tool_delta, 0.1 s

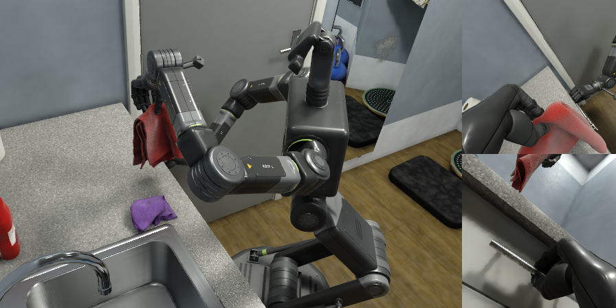R -190 1125 1242, -80 35 -49, -30 -94 -18, 0, tips 15 39 123, 20 47 123, 5 47 122, -13 49 122, -29 54 110. L -145 740 1074, 0 100 0, 51 0 -86, 3, tips 18 -33 124, 22 -52 126, 4 -51 127, -13 -47 122, -28 -49 110. Base. Camera 1920, 6 64 77, 100 -9 0

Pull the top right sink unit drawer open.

R501498486500500500500t506538477i498483490m500495498r500499500l502494498 L501501499500500500497t504455475i496529484m502516490r500500500l500500500 B500500500
